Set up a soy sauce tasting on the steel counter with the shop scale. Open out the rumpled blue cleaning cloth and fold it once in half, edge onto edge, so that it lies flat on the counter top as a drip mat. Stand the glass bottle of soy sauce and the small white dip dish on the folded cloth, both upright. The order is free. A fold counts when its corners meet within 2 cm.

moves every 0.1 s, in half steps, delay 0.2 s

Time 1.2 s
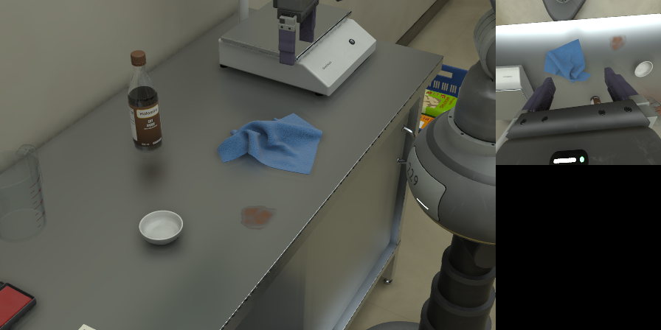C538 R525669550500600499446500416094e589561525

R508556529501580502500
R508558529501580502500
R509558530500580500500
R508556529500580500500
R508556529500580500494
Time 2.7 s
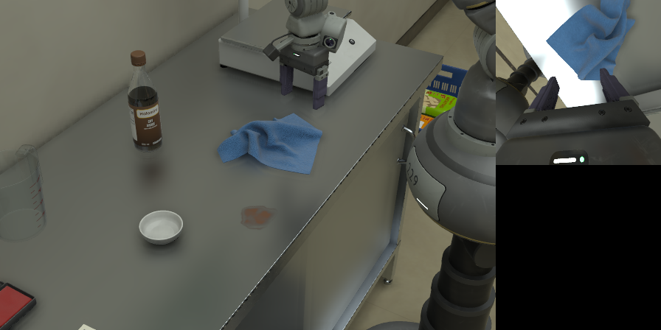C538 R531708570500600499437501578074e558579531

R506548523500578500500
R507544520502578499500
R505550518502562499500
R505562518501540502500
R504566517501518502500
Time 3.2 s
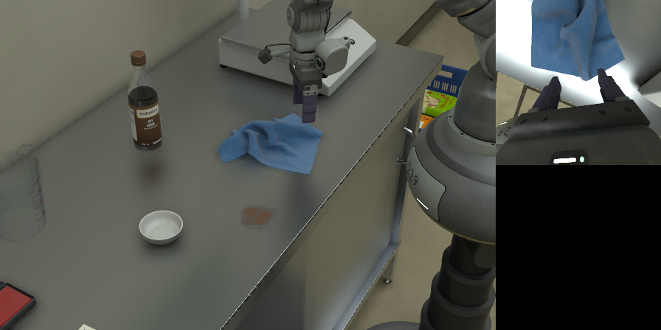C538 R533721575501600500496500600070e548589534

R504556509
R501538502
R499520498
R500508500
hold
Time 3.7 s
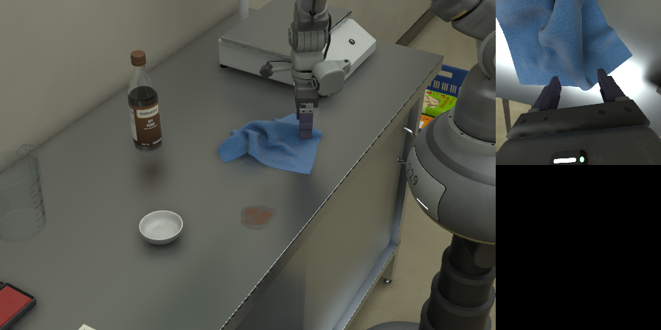C538 R533731577500600500501500600070e544596541

hold
R500500500
R500504500
R500510500
R502512499
R503512500
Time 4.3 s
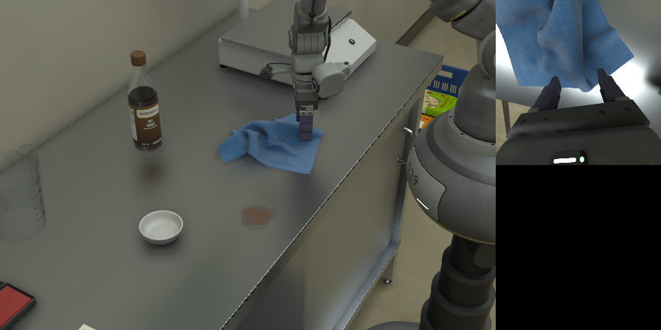C538 R533732577500600500500500600070e544597541

R501512502
R500514500
R500514500
R502514499
R500512500
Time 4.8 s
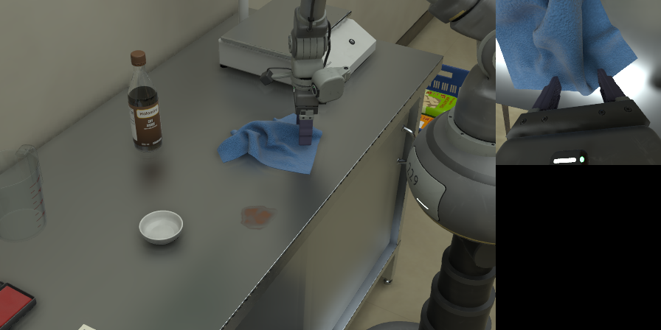C538 R533735577500600500500500600070e543599543

R500512500
R500512500
R502514499
R500500500
hold
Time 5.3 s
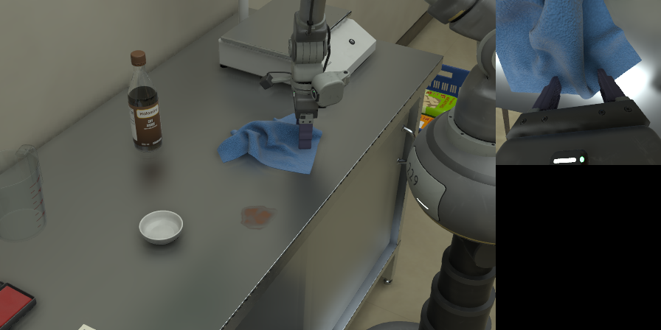C538 R533737577500600500500500600070e543601545

R500500500
hold
hold
hold
hold
R502502499500500500524
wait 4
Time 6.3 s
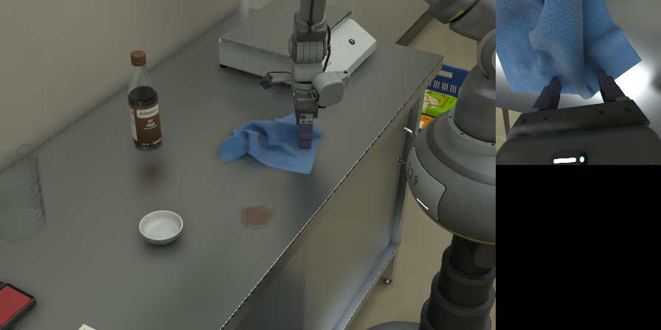C538 R533737577500600500501500600078e543600545

hold
R502502499500498500500
R508502494500486500500
R519502489500470500500
R533502484500450500500
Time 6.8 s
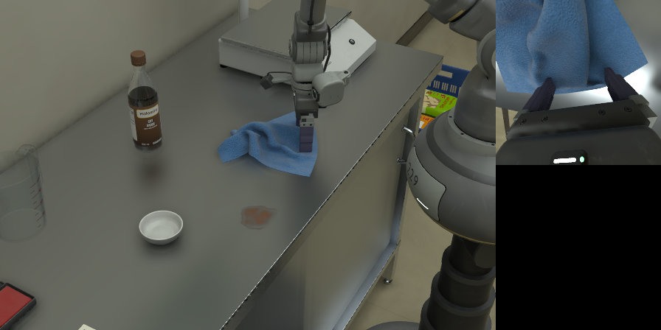C538 R534737576500600500496500600094e543600545

R543502484500436500500
R548502485500428500500
R548502488500424500500
R545502490500424500500
R543502494500424500500
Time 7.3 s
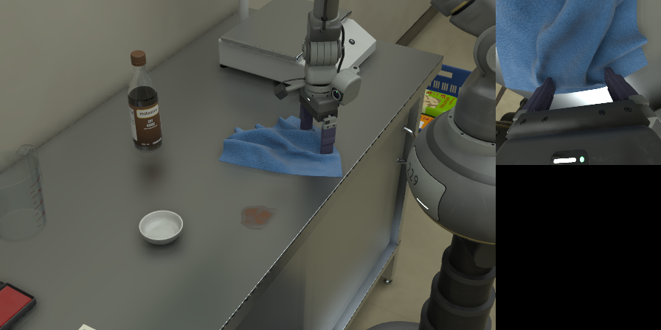C538 R543737573500600500448500586094e551596556

R538502498500426500500
R534502503500424500500
R531502505500424500500
R529502506500424500500
R529502506500426500500
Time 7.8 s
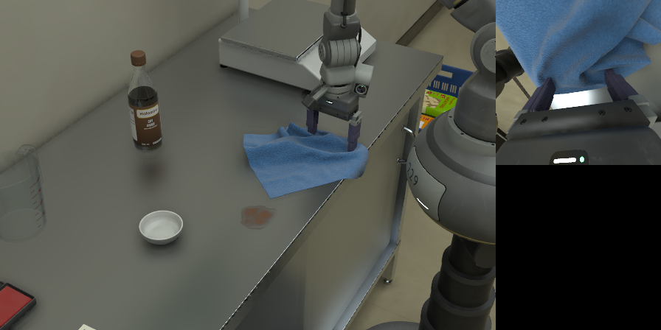C538 R551737573500600500410500543094e558594565

R529502506500426500500
R528502505502424499500
R528502502500424500500
R529502499500424500500
R532502497500424500500
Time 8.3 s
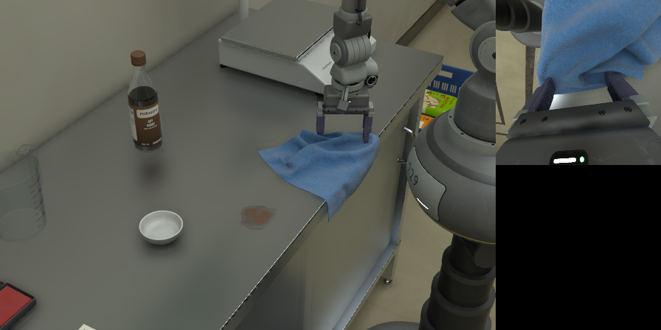C538 R557737574500600500401500487094e562594569

R534502493500424500500
R534502489500424500500
R536502485500426500500
R534502483500426500500
R531502481500436500500
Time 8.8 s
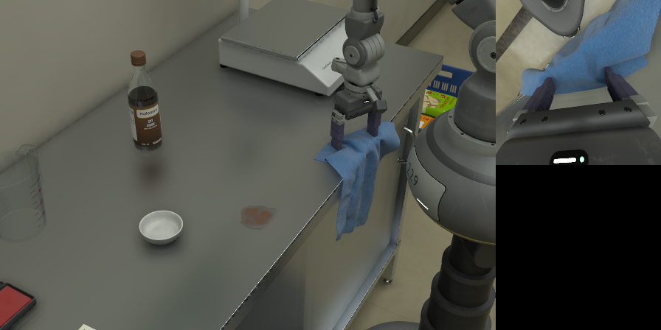C538 R564737572500600500424500435094e565594572

R526502484500448500500
R515502490500468500500
hold
hold
hold
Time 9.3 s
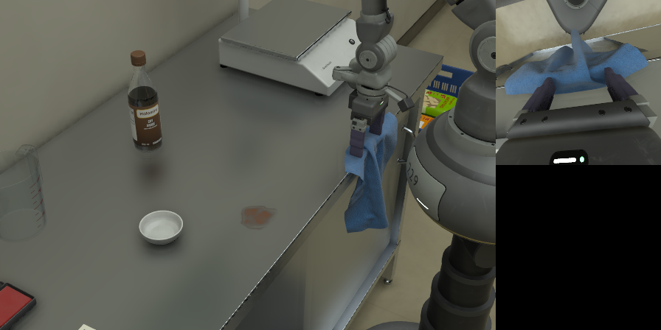C538 R568737570500600500447500416094e564594571

hold
hold
hold
hold
hold
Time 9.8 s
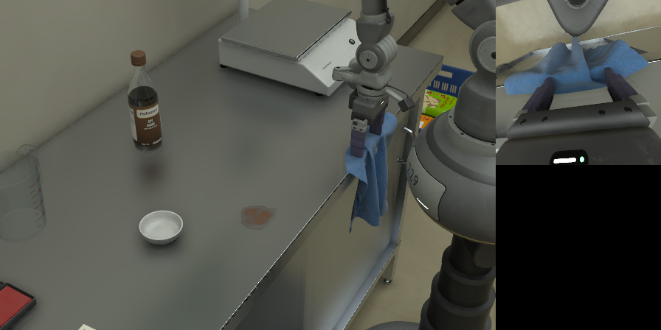C538 R568737570500600500447500415094e564594571

hold
hold
hold
hold
hold
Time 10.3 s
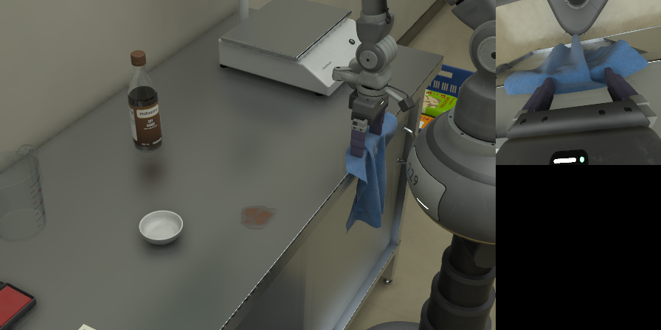C538 R568737570500600500447500415094e564594571

hold
hold
hold
hold
hold
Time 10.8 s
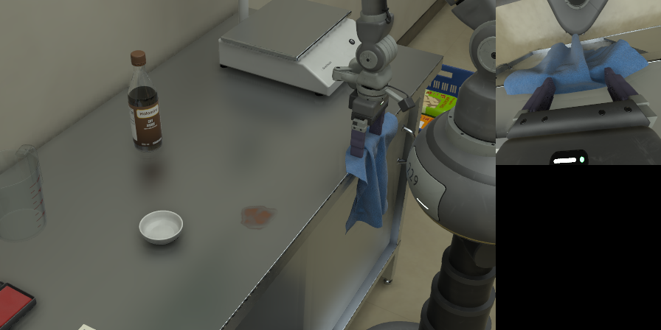C538 R568737570500600500447500415094e564594571

hold
hold
hold
hold
hold
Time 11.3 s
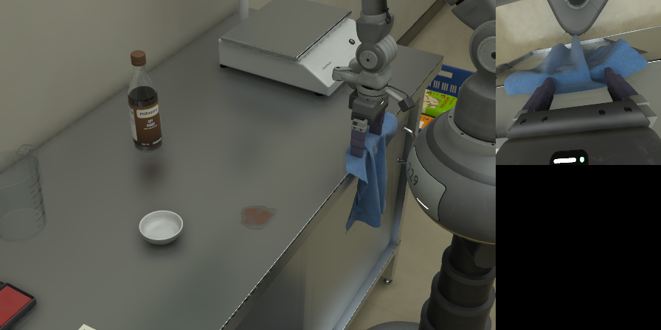C538 R568737570500600500447500415094e564594571

hold
hold
hold
hold
hold
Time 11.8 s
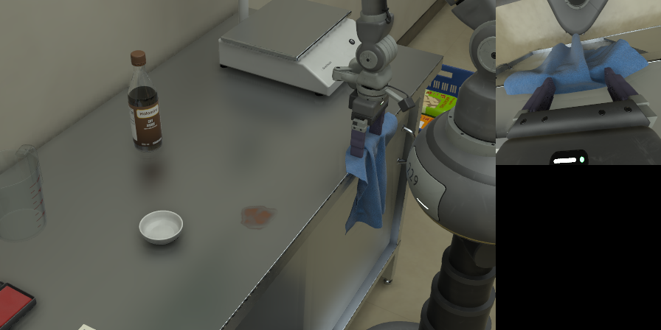C538 R568737570500600500447500415094e564594571

hold
hold
hold
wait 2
R485502506
R465502510
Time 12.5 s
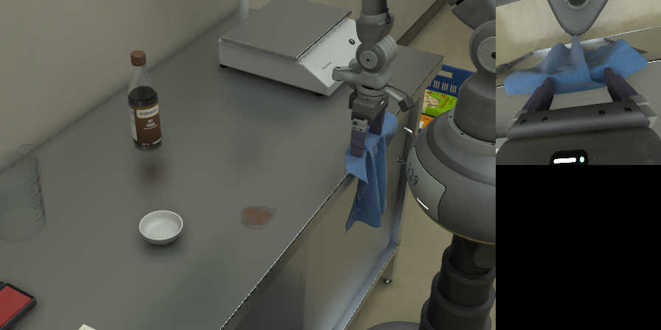C538 R568737570500600500447500415094e564594571

R438502517
R421502519
R409502523
R407502524
R405502525
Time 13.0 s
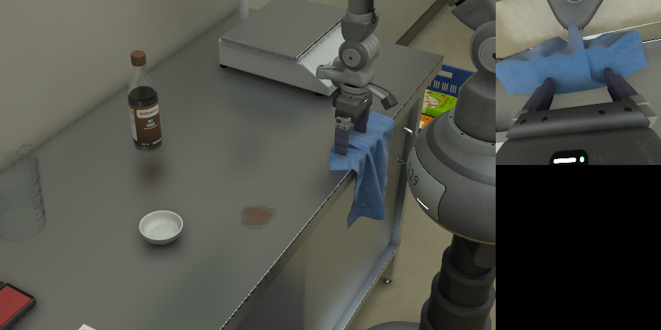C538 R554737573500600500447500415094e561594568

R405502525
R404502524
R404502524
R404502524
R405502525
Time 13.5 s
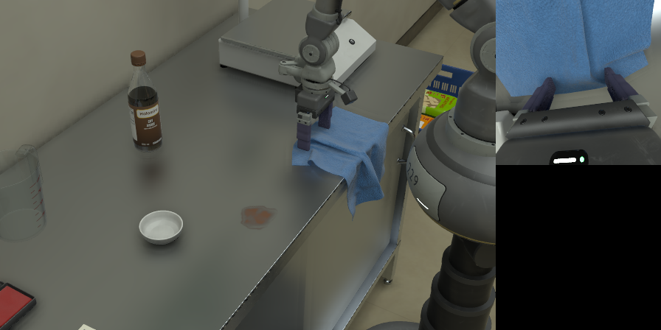C538 R535737578500600500447500415094e555597565

R407502524
R407502524
R407502524
R407502524
R411502524
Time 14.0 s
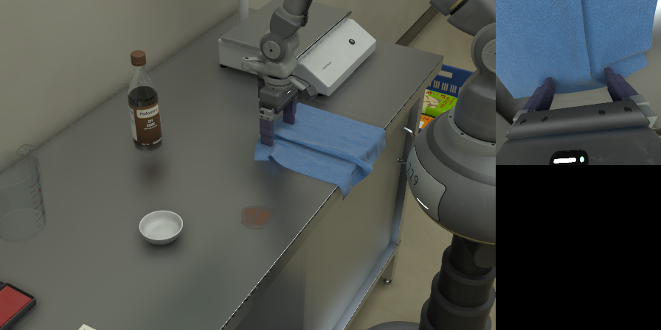C538 R512737584500600500447500415094e549604563

R417502522
R440498516501496502500
R464490511501490502496
R486472505501470502500
R496456501500450500490
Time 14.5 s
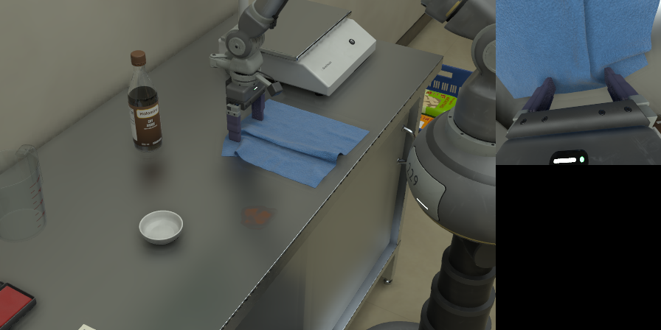C538 R498736587500600500450500413094e545611563

R502458499500428500486
R502470499500412500476e530482528
R503482498500404500500
R502482499500400500485
R503484498500400500500
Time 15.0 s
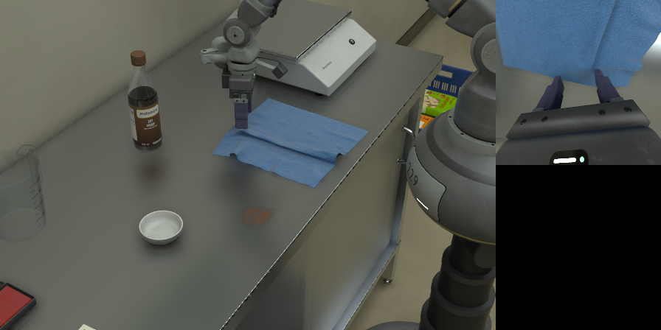C538 R499729587500600500509500400050e550607567

R503484498498400501487
R504486499498404501500
R504486499498412501494
R503488498500432500500
R502492499500452500500
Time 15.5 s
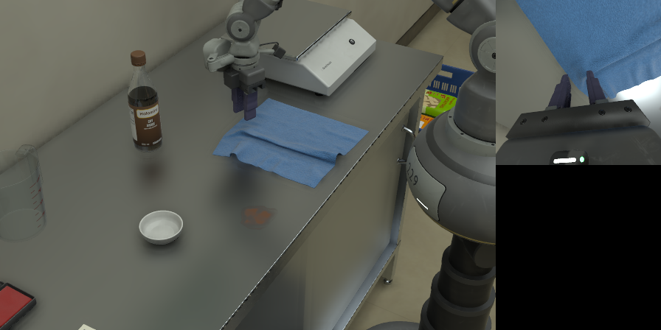C538 R499726587500600500570500429026e556605573

R502496499500474500500
R500498500500488500500
R500498500500496500500
hold
hold
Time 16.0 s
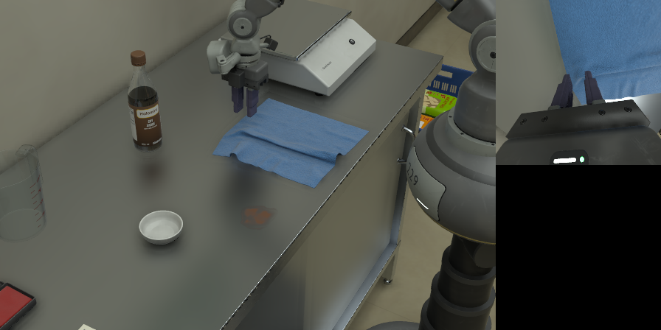C538 R499725587500600500585500447026e557605575

R502500499
hold
R502500496500500500508
R507502485
R515504465500500500526
R530506435
R540506408500500500540
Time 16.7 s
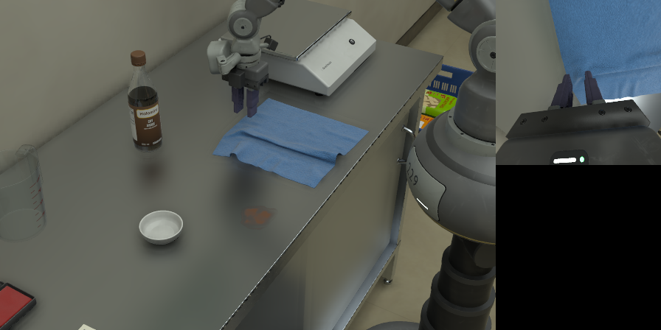C538 R500725585499600500585501447026e557604574

R551510388499500498526
R553512381499500498528
R553514381
R550520391
R537534420
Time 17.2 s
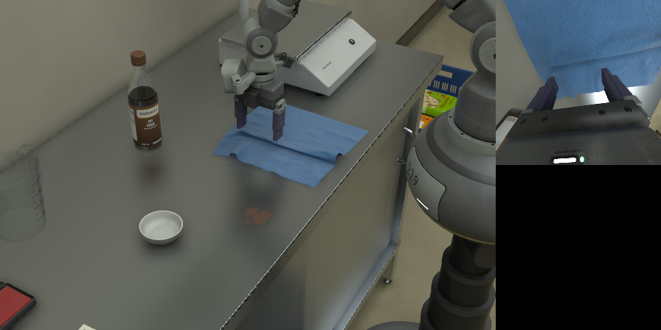C538 R511728561500600500585500447094e554596561

R519546455
R507546483
R500536493
R492520486
R486508473
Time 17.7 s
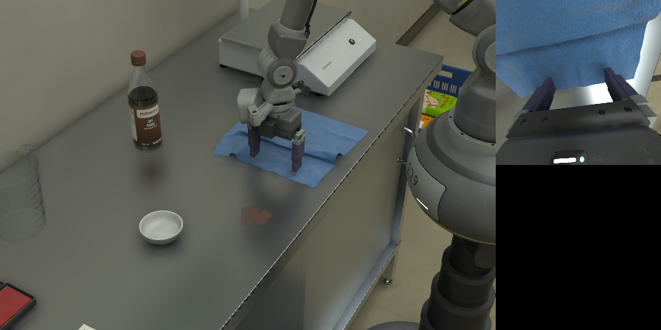C538 R516736550500600500585500447094e547599553

R480504465
R479500463
R484488474
R490472490500500500490
R491450519
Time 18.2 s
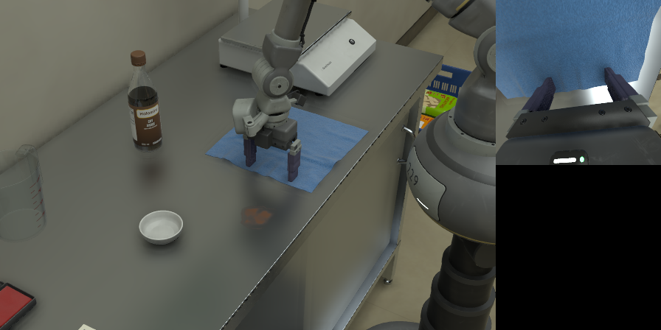C538 R512737544500600500585500447094e544600549

R487440548500500500473
R474450585
R466470612500500500460
R461486628500500500467e531530588
R461492633500500500473
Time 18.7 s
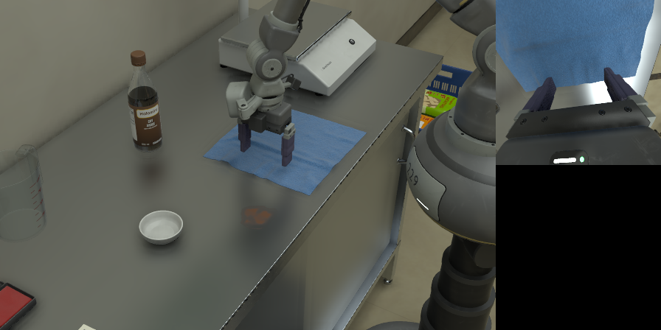C538 R508726556500600500585500447060e552596558

R462492627
R466492617501500502493
R473494590
R482496562
R491496533
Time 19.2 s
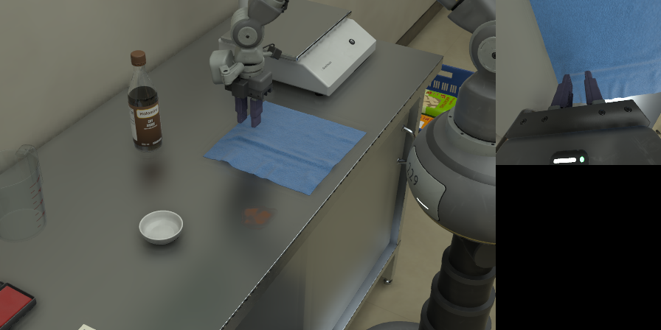C538 R499725583500600500585500447026e557604573

R495498513
R498498504500500500500
R498500501
hold
hold
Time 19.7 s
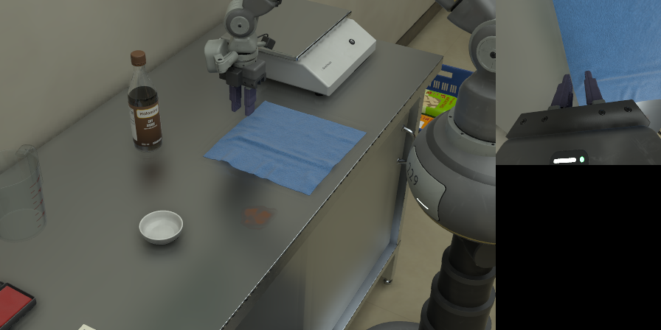C538 R498724587500600500585500447026e557606575

hold
R496514498500502500500
R493532497
R493552497500502500500
R496560498
